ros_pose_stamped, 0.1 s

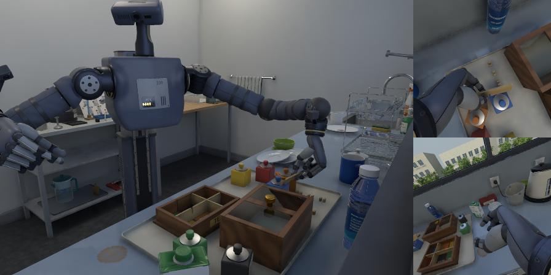R 499 -372 247, 17 80 -57, 98 -20 1, 18, tips 15 24 124, 15 70 125, 6 44 75, -10 40 66, -21 39 60. L 585 280 86, -42 -49 -76, -78 -24 58, 0, tips 15 -38 123, 17 -53 125, 6 -44 67, -10 -40 59, -21 -40 54. Base. Camera 1123 -412 431, -81 53 -26, 54 84 0
right_pose: {position: {x: 0.4993, y: -0.3717, z: 0.2469}, orientation: {x: -0.687, y: -0.561, z: -0.361, w: 0.289}}
right_gripper: {position: 0.0179}
right_thumb: {thumb_x: 0.0148, thumb_y: 0.0239, thumb_z: 0.1241}
right_index: {index_x: 0.0155, index_y: 0.0700, index_z: 0.1250}
right_middle: {middle_x: 0.0064, middle_y: 0.0436, middle_z: 0.0745}
right_ring: {ring_x: -0.0100, ring_y: 0.0400, ring_z: 0.0657}
right_little: {little_x: -0.0215, little_y: 0.0390, little_z: 0.0600}
left_pose: {position: {x: 0.5847, y: 0.2798, z: 0.0861}, orientation: {x: 0.786, y: -0.515, z: -0.043, w: 0.340}}
left_gripper: {position: 0.0000}
left_thumb: {thumb_x: 0.0152, thumb_y: -0.0382, thumb_z: 0.1232}
left_index: {index_x: 0.0168, index_y: -0.0529, index_z: 0.1248}
left_middle: {middle_x: 0.0064, middle_y: -0.0439, middle_z: 0.0674}
left_ring: {ring_x: -0.0096, ring_y: -0.0402, ring_z: 0.0595}
left_little: {little_x: -0.0211, little_y: -0.0399, little_z: 0.0541}
base: {forward: 0.0000, left: 0.0000, turn_left: 0.000}

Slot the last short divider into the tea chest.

right_pose: {position: {x: 0.4996, y: -0.3720, z: 0.2468}, orientation: {x: -0.687, y: -0.561, z: -0.361, w: 0.289}}
right_gripper: {position: 0.0181}
right_thumb: {thumb_x: 0.0145, thumb_y: 0.0236, thumb_z: 0.1242}
right_index: {index_x: 0.0149, index_y: 0.0699, index_z: 0.1248}
right_middle: {middle_x: 0.0064, middle_y: 0.0435, middle_z: 0.0746}
right_ring: {ring_x: -0.0100, ring_y: 0.0400, ring_z: 0.0656}
right_little: {little_x: -0.0211, little_y: 0.0383, little_z: 0.0595}
left_pose: {position: {x: 0.5821, y: 0.2566, z: 0.1265}, orientation: {x: 0.758, y: -0.566, z: -0.047, w: 0.322}}
left_gripper: {position: 0.0003}
left_thumb: {thumb_x: 0.0162, thumb_y: -0.0443, thumb_z: 0.1214}
left_index: {index_x: 0.0179, index_y: -0.0458, index_z: 0.1219}
left_middle: {middle_x: 0.0064, middle_y: -0.0439, middle_z: 0.0644}
left_ring: {ring_x: -0.0096, ring_y: -0.0412, ring_z: 0.0575}
left_little: {little_x: -0.0211, little_y: -0.0408, little_z: 0.0529}
